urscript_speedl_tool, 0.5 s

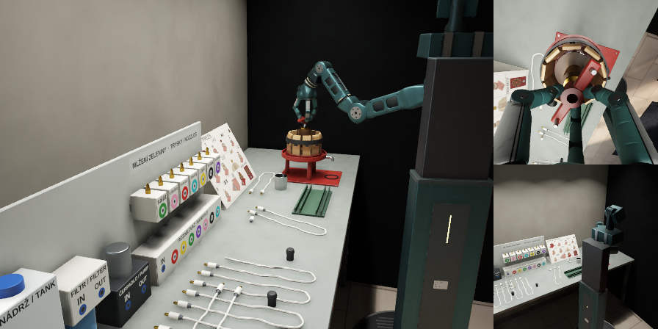R 277 346 1905, -1 100 3, 85 2 -53, 27, tips 0 -29 152, 17 10 151, -15 9 152. Base. Camera 637, 0 29 96, 100 1 0

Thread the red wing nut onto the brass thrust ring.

speedl(in_tool([0.000, -0.001, -0.001, 0.00, 0.00, 0.00]), a=5)
rq_move(21)
set_thumb([-0.002, -0.147, 0.027])
set_index([0.143, 0.094, 0.044])
set_middle([-0.148, 0.090, 0.027])
set_base([0.000, 0.000, 0.000])
